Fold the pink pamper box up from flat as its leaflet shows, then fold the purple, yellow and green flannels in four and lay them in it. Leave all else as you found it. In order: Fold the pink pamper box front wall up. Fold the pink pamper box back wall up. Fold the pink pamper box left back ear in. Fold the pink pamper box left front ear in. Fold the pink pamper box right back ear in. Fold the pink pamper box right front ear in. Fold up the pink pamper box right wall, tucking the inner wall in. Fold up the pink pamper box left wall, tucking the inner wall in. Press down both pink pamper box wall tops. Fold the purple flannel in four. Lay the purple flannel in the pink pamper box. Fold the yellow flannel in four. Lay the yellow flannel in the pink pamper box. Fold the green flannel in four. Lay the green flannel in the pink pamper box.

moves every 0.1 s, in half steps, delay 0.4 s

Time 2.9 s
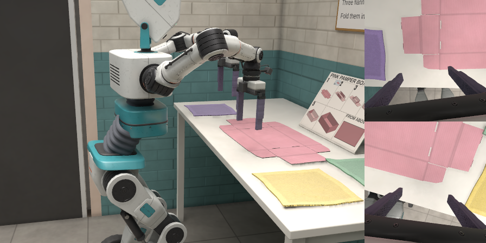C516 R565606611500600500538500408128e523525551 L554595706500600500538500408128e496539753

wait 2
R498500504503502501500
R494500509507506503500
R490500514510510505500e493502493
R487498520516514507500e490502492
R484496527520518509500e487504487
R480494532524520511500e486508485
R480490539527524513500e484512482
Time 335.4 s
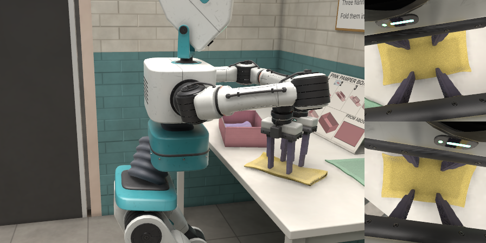C516 R585632558506600506573500432060e578547481 L599632573494600494427500568059e565560642

hold
hold
R500506500500500500491 L500504500500500500492
hold
L500506500500500500492
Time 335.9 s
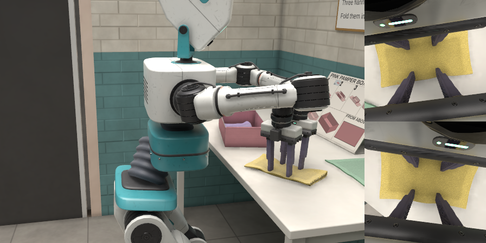C516 R585634558506600506573500432060e578548481 L599634573494600494427500568059e565562642

hold
hold
hold
hold
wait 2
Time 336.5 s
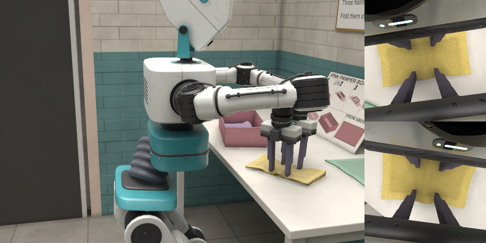C516 R585634558506600506573500432051e578548481 L599634573495600494427500568051e565562642

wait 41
R500506500500500500490 L501504502501502502490
hold
L500504500500500500500
hold
hold
hold
R501504497498500501490 L501504502500500500490
hold
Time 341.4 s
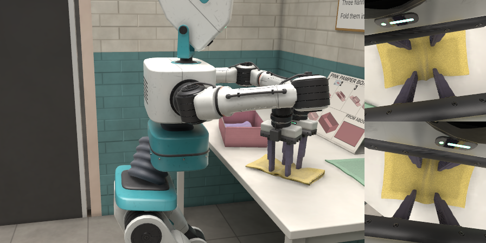C516 R585634558507600507573500432043e578548481 L599634573494600494427500569041e565562642

R500504500 L500502500501500502497
hold
R500504500500500500490 L500502500500500500490
hold
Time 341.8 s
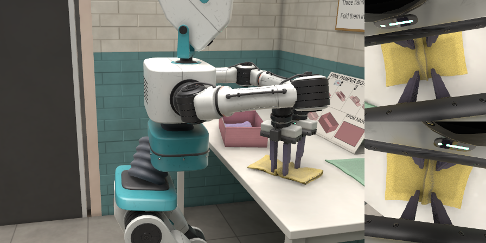C516 R585634558506600506573500432031e578548481 L599634573494600494427500569032e565562642

R499502498501500502497 L501502502
hold
R499504498500502500491 L501502502500498500490
R499502498500500500491 L501502502500498500490e500494500
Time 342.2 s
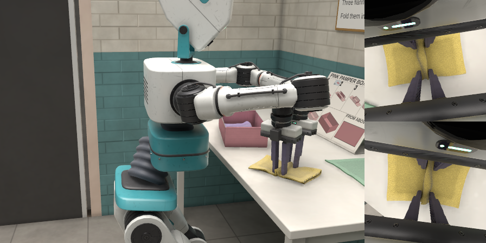C516 R585634558506600506573499432022e578548481 L599634573494600494427500569020e565562642

R499502498498500501493 L501502502500500500494
R499504498498500501493 L501500502500500500494
R499504498500500500494
R499504498500500500494
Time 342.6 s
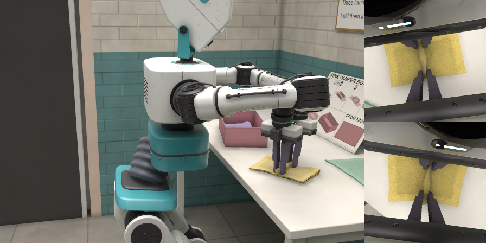C516 R585634558506600507573500431014e578548481 L599634573494600494427500568011e565562642

R499504498498500501495
hold
hold
R498504497
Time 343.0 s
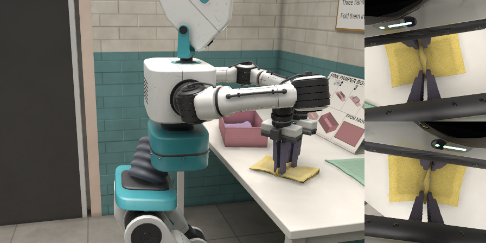C516 R585633558506600507573500432011e578548481 L599634573494600493427500568009e565561642

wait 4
R498492497 L503490501
R498478497 L501476502
R499464498 L501462502
R499454498 L501454502
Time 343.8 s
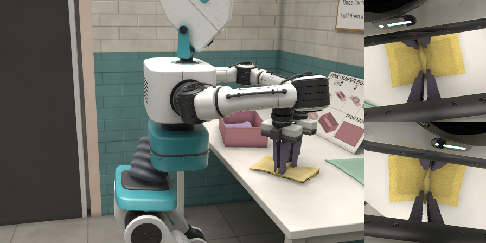C516 R585633558506600507573500432011e578548481 L599633573494600493427500568009e565561642

R497448499 L503446501
R497444499e490468499 L502442499
R499442498 L500440500
R498438501 L499438503e494462499
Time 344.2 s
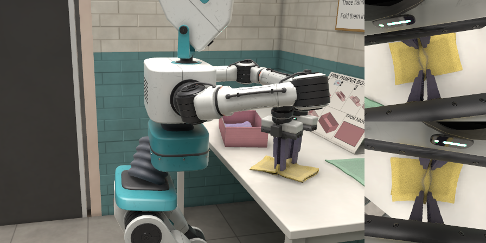C516 R585629558506600507573500432011e578546480 L599629573494600493427500568009e565559643

R495434508500496500500 L497434511502498499500
R492432517500492500500 L489430521502494499500
R484436531498492501500 L481434538500492500500
R478442547498492501500 L475440554500492500500
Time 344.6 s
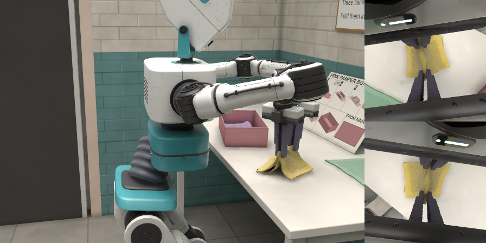C516 R585616558506600507573500431011e575540479 L599616573494600493427500568009e564553642

R470448561500492500500e506460558 L466448566500490500500e475472565
R465454569500492500500e504460566 L461454577501490502500e469474574
R461462577500490500500e503466576 L456460584501492502500e463482580
R460468582500490500500 L455466590501492502500e458490583
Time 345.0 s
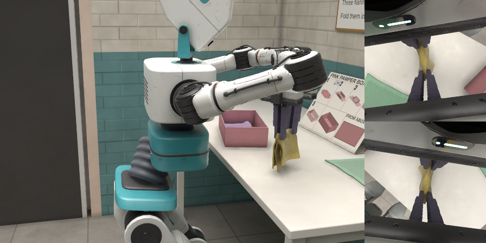C516 R583602562506600507576500435011e574534482 L596602578495600493424500565009e562545646

R459472585500492500500 L453472591501490502500e452494582
R458478583500492500500 L453476591503490501500
R460484579500492500500 L455482587503490501500
R464488575501492502500 L458486580501490502500
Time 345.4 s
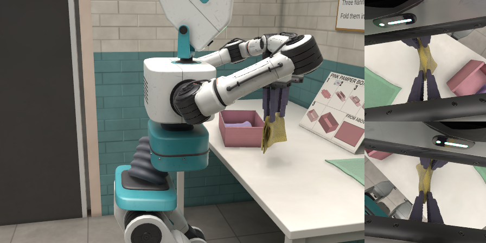C516 R575591577505600507580500440011e575526497 L588591594495600492420501561009e555540662

R469492567503490501500 L464492570501490502500
R475496554502490499500 L469494560503490501500
R483498537502492499500 L477496543502492499500e463498531
R491498522500492500500 L484498527502492499500
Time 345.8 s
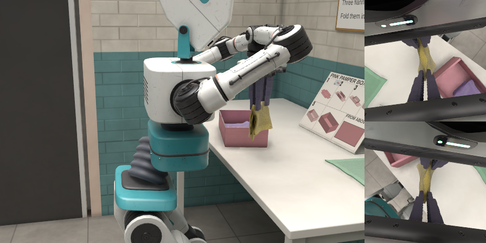C516 R566586595505600506583499445011e574521516 L577586613495600492416500555009e544540680

R497500511 L492500514
hold
R502502499
hold
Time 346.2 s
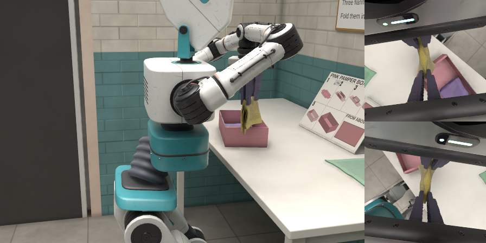C516 R560584607505600508587500451011e571521529 L570584626496600492413501549008e533542690

L500500500500498500500
B500500501
B500500507
B500500520
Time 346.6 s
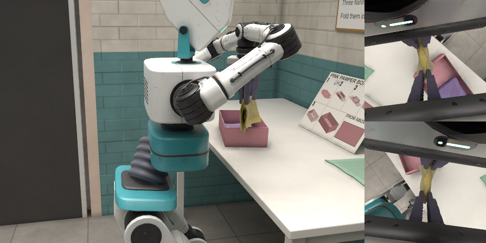C516 R559584608504600507588500453010e571521530 L569584627496600492412500548008e532542691

L499500503 B500500535
B500500548
R498500501 L499500503 B500500558
R498500501500498500500e497494499 B500500566
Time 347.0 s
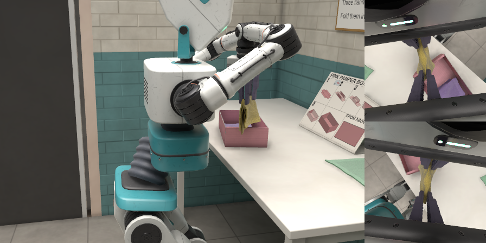C516 R559584609504600508588500453010e572521530 L569584627496600492412500547008e531542691

L499500503 B500500570
B500500569
B500500565
L500500500 B500500558
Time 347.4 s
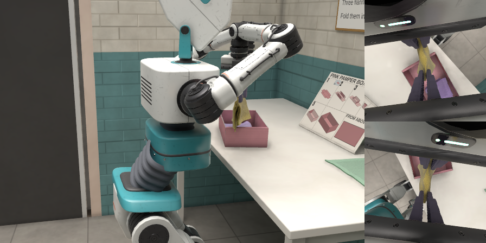C516 R553585619503600508594500466010e576521543 L560584638497600491406500534008e514542696

B500500549
B500500536
B500500521
L502500499
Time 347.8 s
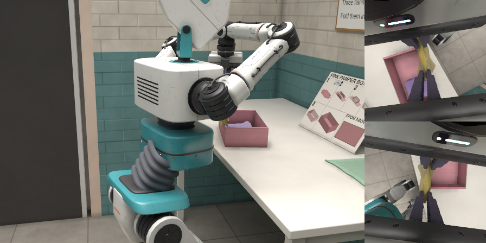C516 R541585632501600509599500487010e580520562 L544584653499600491401500514008e486542699

R503500498 L504500500
R503500498500502500500 L503500501
hold
hold
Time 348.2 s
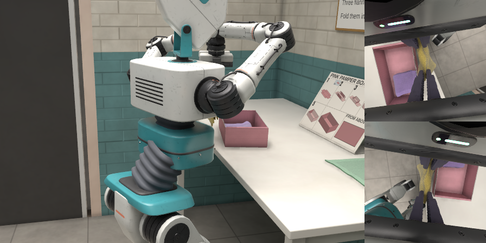C516 R533585638500600509600500499010e580520573 L533584659500600491400500502008e471542699

R500500500 L500500500500500500500
hold
hold
hold
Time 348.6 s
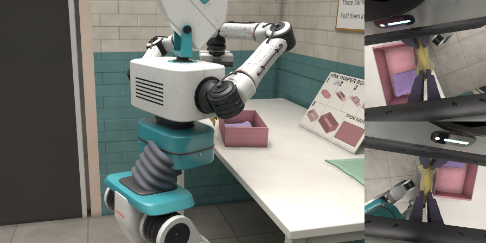C516 R534585638500600509600500498010e580520573 L534584659500600491400500502008e471542698

hold
hold
hold
hold
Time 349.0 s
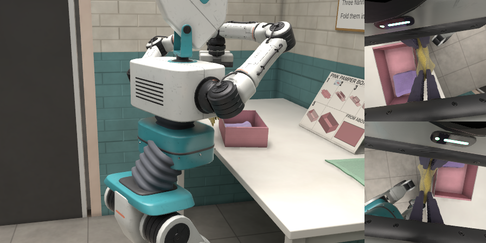C516 R534585638500600509600500498010e580520573 L534584659500600491400500503008e471542698

hold
hold
hold
hold
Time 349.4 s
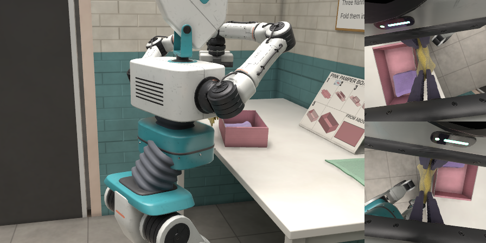C516 R534585638500600509600500498010e580520573 L534584659500600491400500503008e471542698

hold
hold
hold
hold
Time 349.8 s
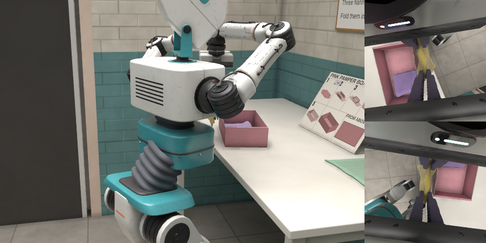C516 R534585638500600509600500498010e580520573 L534584659500600491400500503008e471542698

hold
hold
hold
R490514504500498500500 L492516505500498500500
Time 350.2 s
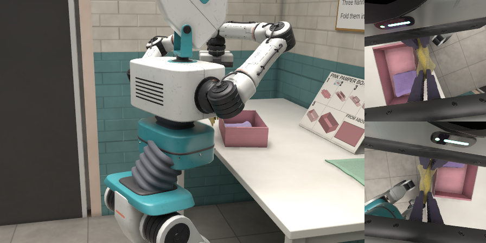C516 R534585638500600509600500498010e580520573 L534584659500600491400500503008e471542698

R483528506500496500500 L483532511501496502500
R486542504 L486544509
R500552500 L499552503
R522556498500500507500 L522556501500498504500
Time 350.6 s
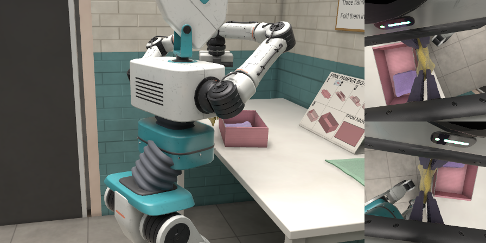C516 R534585638500600509600500498010e580520573 L534584659500600491400500503008e471542698

R544556498500500512500 L540556501502498511500
R562550497501500516500e556544465 L561550499502498515500
R572544497499500517500e554546461 L571544500502498518500
R573542496499500517500e551552461 L571542500502500518500
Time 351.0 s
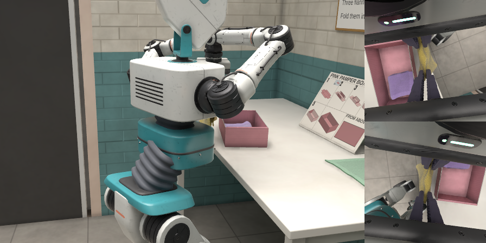C516 R532595639500600509600500500010e583526575 L532595660499600491400499501008e470548700

R570546499500500519500e545554462 L568544500502500518500
R567548498500500519500 L566548499502500518500
R566550496499500517500 L564550500501500516500
R562550497500500514500 L559550500501500513500e572516450
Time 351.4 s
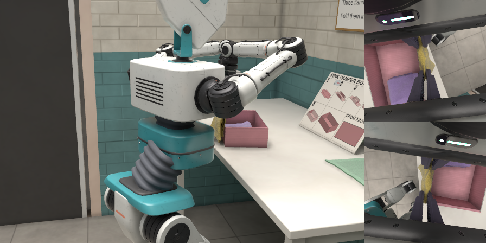C516 R543604639489599509599511500010e592534570 L544605660489599491401489500008e484550697

R556548498501500513500 L554548499503500512500
R548542498500500512500 L548542501502500511500
R541538498500500507500 L540538501501500509500
R535530499500500504500 L532530501501500506500
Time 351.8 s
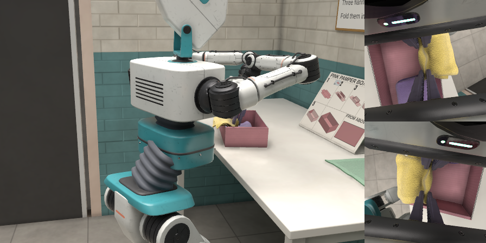C516 R560616639473596509596527500010e602549561 L560616660473596490404473501008e508555685

R528522499500500504500 L527524502502500503500
R523514500 L523514502502500499500
R518508498498500497500 L517508501502500496500
R509504499 L510504501
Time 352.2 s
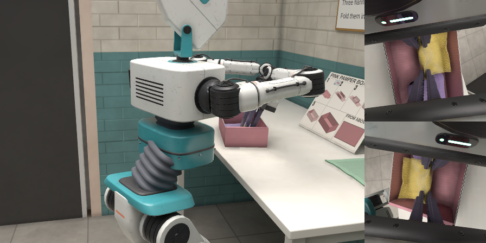C516 R570625639466594509594534500010e604557558 L570625659465593490406465501008e520560674

hold
hold
hold
R497498499500500500510 L498498501500500500509
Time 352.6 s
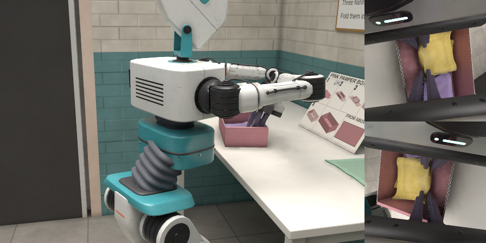C516 R574628639465593509594535500010e604559558 L574628660465593491406465501008e522561670

R496498500502500499518 L496498500500500500520
R493494500501502497500 L491494501502500499500
R490490499500502496520 L491490501501500497506
R493484500499500494500 L493484500499500494500
